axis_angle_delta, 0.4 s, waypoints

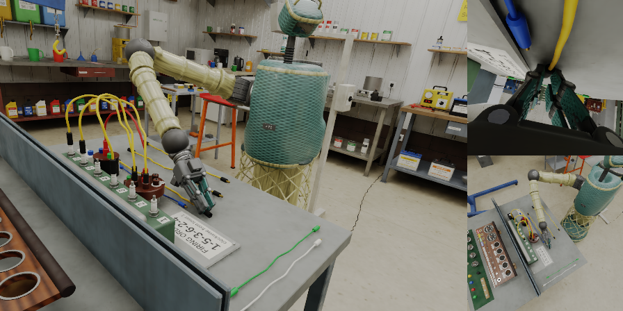R 805 18 31, 37 74 -57, -89 45 0, 13. Base. Camera 1486 366 467, -87 -36 -34, -41 91 11

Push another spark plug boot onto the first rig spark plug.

position: -0.2 0.2 3.9; rotation: -0.68 0.35 0.64 1.5; gripper: 0.0
base: 0.0 0.0 0.0
